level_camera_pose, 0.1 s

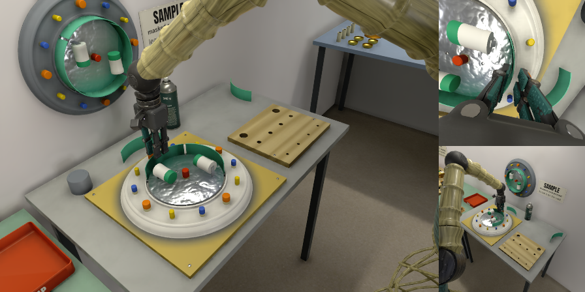R -200 607 824, 1 100 -1, -77 1 64, 19. Base. Camera 691, -2 59 81, 100 3 0
R450652456501600499423501564019 B500500500

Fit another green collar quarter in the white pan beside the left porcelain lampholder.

R446646461498600502425497566030
